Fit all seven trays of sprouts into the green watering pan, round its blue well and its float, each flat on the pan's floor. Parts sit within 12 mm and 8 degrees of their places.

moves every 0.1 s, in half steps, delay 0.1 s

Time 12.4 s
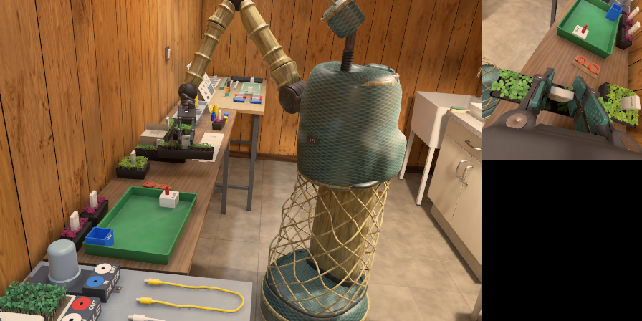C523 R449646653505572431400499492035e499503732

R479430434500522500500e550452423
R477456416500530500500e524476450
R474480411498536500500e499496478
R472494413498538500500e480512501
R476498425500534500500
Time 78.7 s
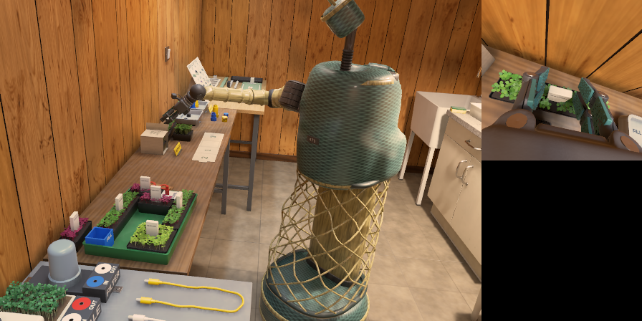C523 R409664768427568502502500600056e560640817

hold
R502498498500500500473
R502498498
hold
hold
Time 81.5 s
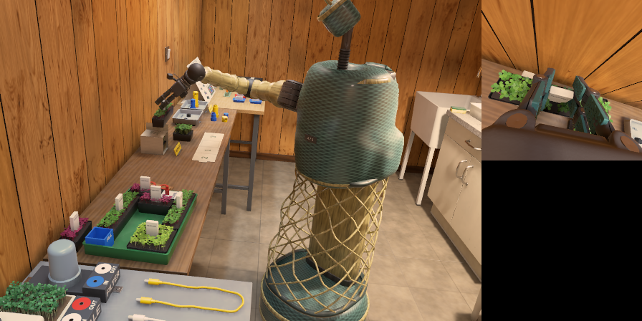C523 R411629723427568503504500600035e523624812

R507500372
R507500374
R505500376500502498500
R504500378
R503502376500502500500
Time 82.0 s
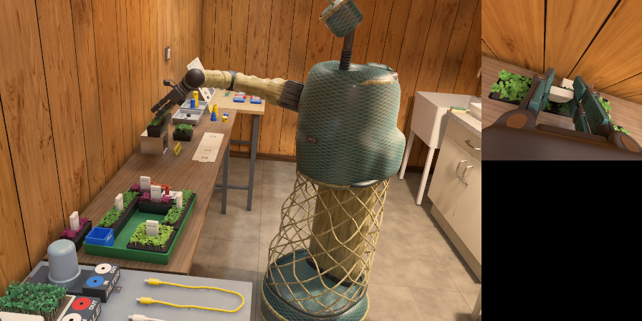C523 R413629687427568504506500600035e493611796

R504500378
R504500378
R504500378e413454391
R507496374500502500500e416460384
R509494372e423464375
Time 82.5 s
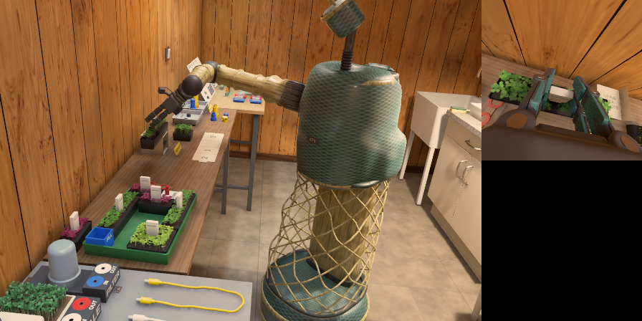C523 R413630653427568505507500600035e466597770

R511494369
R509496372500500500500
R507498376500502500500
R507498376
R509496374
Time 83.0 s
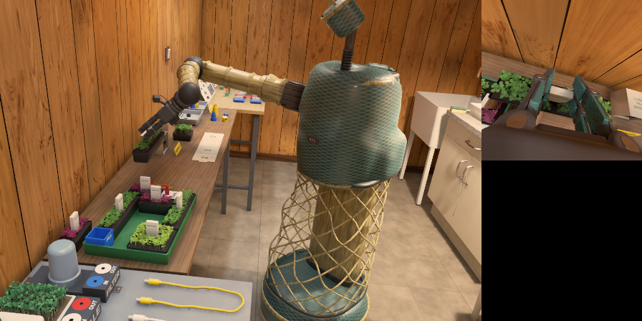C523 R415630618428569507510500600035e448588734

R509494372498500502500e474488370
R507496372
R505498374500502500500
R507496374
R509494374
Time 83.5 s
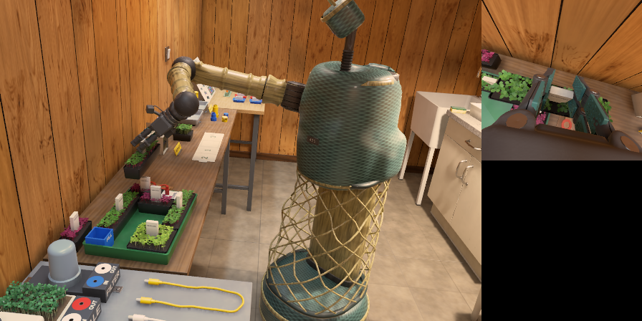C523 R417630583428569508511500599035e441583697

R507494374e509500374
R505496374498500502500
R505498374
R507498376
R507504384500500500500
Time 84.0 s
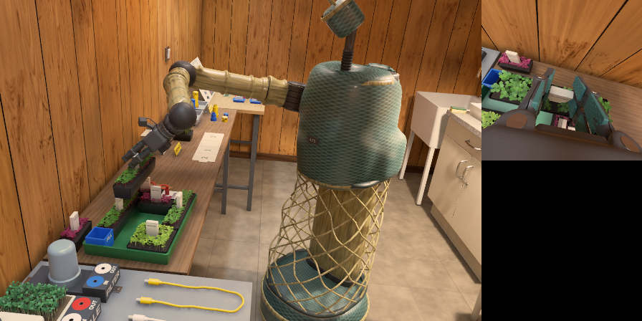C523 R418630548428569509513500599035e445582662

R505524404
R503542429
R499550460
R498548482
R499538496
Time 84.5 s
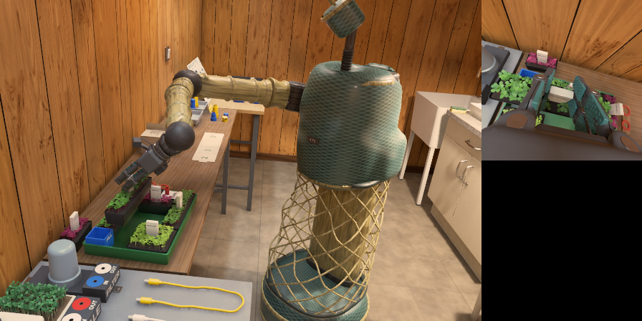C523 R420639524428569510513500599035e452587639

R500524500
R500512502
R500506502
hold
hold
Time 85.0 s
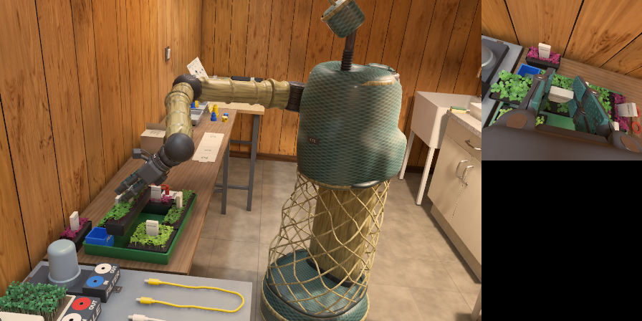C523 R420646523428569509513500599035e452591638

hold
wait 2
R502512500
R502526498
R502534498e499528494
R502534500e498526500
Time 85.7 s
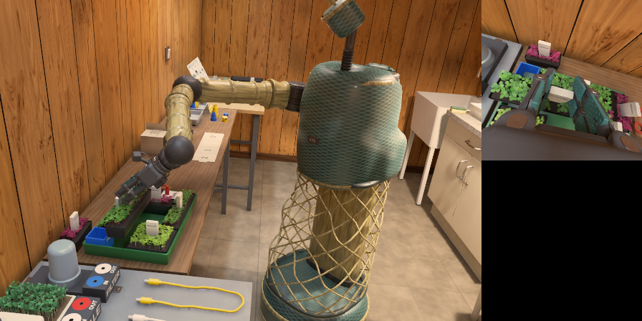C523 R420649523428569509513500599035e452592637

R502534502
R500532500
R500532500
R500532500
R500526500
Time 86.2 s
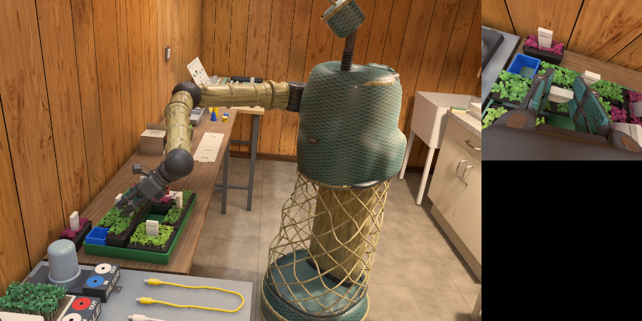C523 R419659523428569509513500599035e452598637

R502516500
R502506500
hold
hold
R500498502500502500518
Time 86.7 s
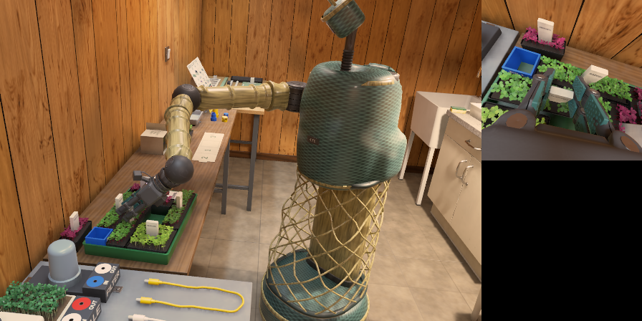C523 R419663523428569509513500599035e452600636

hold
R500498500500500500500
hold
hold
R502500500
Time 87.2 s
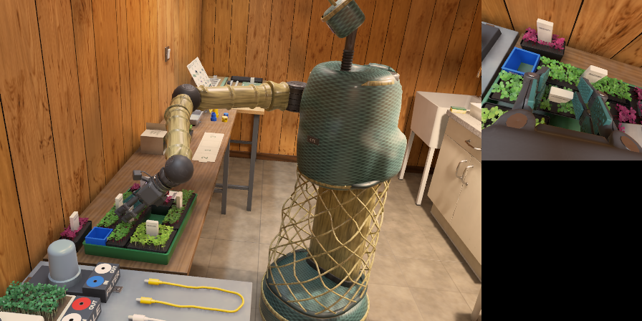C523 R419663523428569509513501599054e452600636

hold
hold
hold
R504480499
R510460499
R516438500
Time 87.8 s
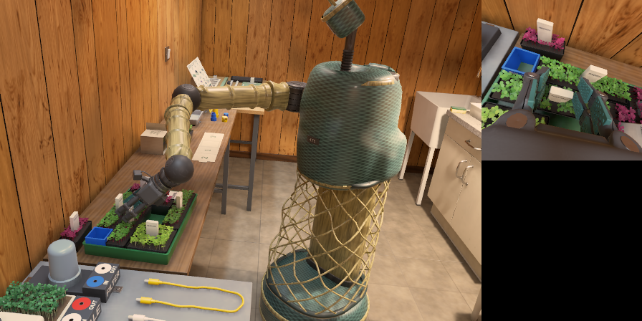C523 R420662523428569509513500599054e452600636

R523428505500500500526
R531416518
R537414531
R541420549
R542434559e489448550
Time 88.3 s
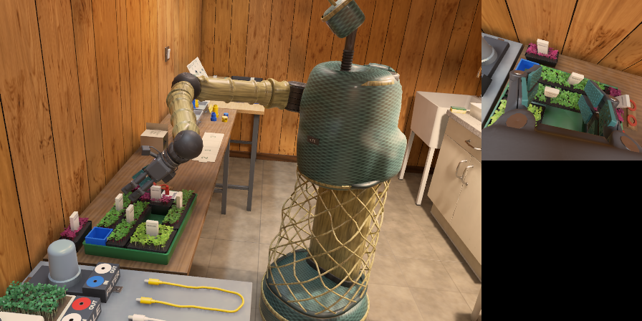C523 R427641527428569509513501599079e451588641

R538446559e496428547
R534452554e505412540
R530460544e510418533
R523470537e511434525
R516480526e508460517
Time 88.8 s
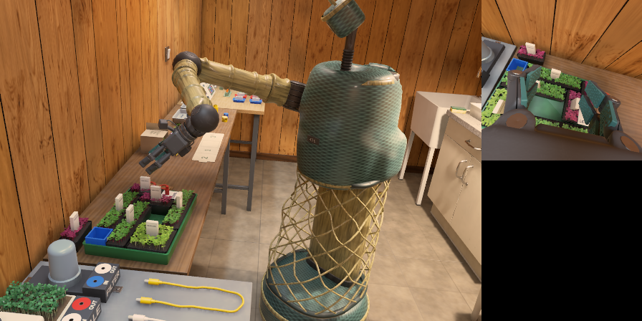C523 R437626541427568508512501599080e450569653

R510486517
R507492509
hold
hold
R500500500
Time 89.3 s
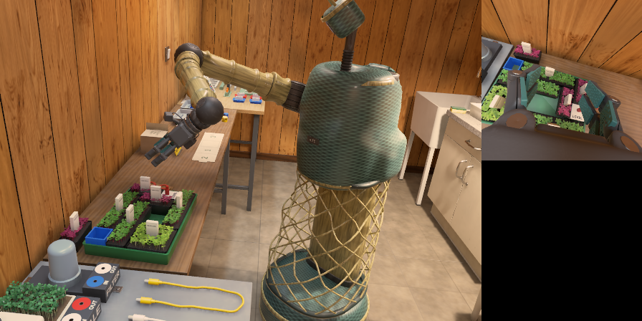C523 R439623546428569509513501599080e451563656

hold
hold
B501500503
R502500500 B503500512
B506500526
R503502494502500500500 B510500539
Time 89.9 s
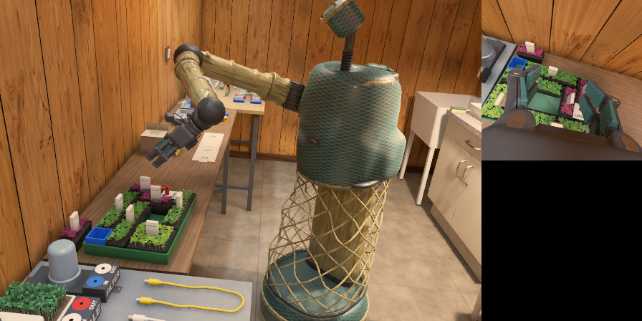C523 R441623541428569507510501599080e451563653

B513501549
R502500496 B515501559
B517501566
R504498498 B518501571
B519501574
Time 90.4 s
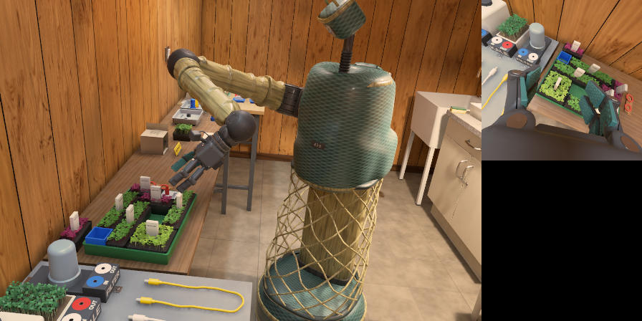C523 R466623500428569492489500599080e451563615

B519501574
B518501572
B517501567
B515501559
B513501550
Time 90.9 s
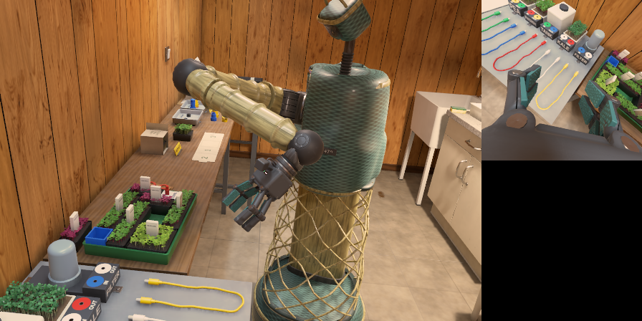C523 R509623457433569473463500593080e464563563

R498498504 B510501539
R497498503 B507501526
B503500512
R495498504
hold
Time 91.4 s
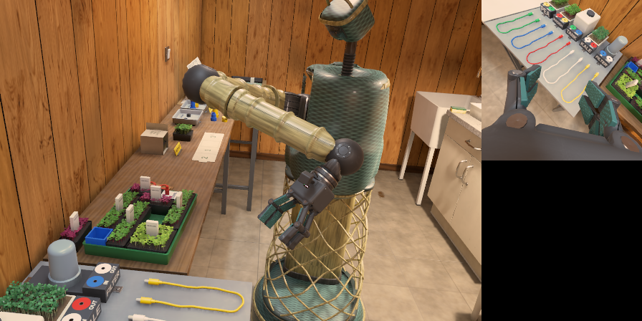C523 R528623444436569466453500588080e474563541

hold
hold
R485502508500502500488
R463504519
R442508529500504500500
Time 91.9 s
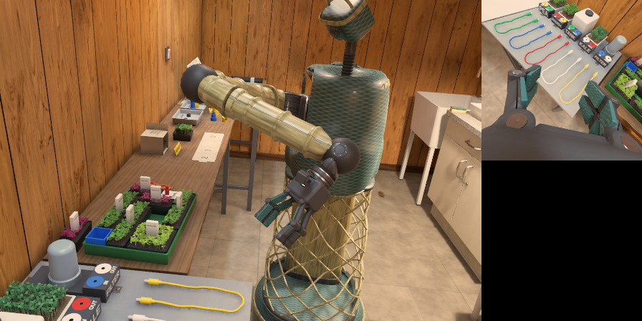C523 R525623445435569467454500589075e473563542

R430510536500506500500
R418512541500508500500
R411512546501510498500
R407512549501512498500
R407514549500512500500e441518562
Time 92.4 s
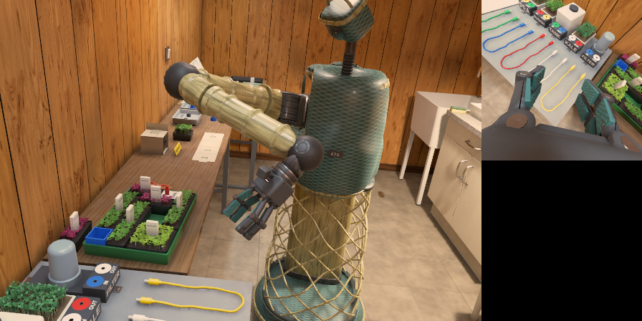C523 R503627456434569471460500592068e459565555

R409514545500512500500e444524561
R409514545502512501500
R408514547502512501500
R410514548501512498500
R409514549501512498500
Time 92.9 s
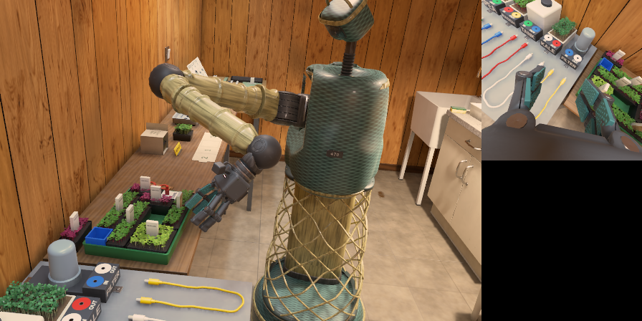C523 R477631469431570479470500595068e444570572

R408512547500514500500
R408512547500514500500
R409512545500512500500
R408512547500512500500e469524565
R410514548502514501500e470528561
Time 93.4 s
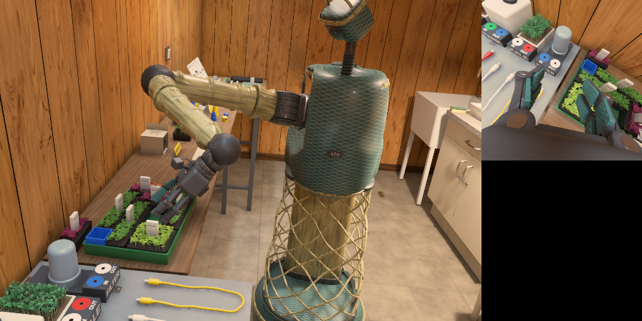C523 R452634482430570487482501598068e433575591

R408516547502514501500
R409514545500512500500
R411512546500512500500
R411512546500512500500
R408514547500512500500
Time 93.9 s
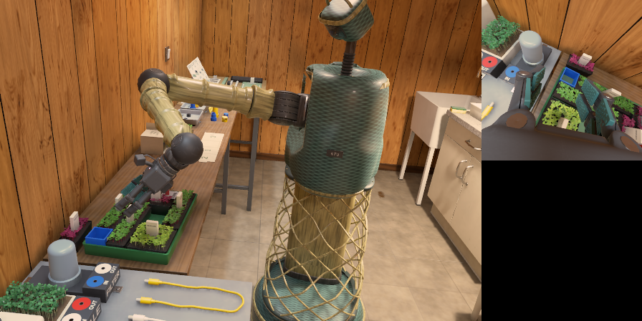C523 R426638495429571496494500600068e426581608

R411514546500510500500
R412516544500510500500
R413522542500510500500
R421530535500508500500
R432532530500506500500
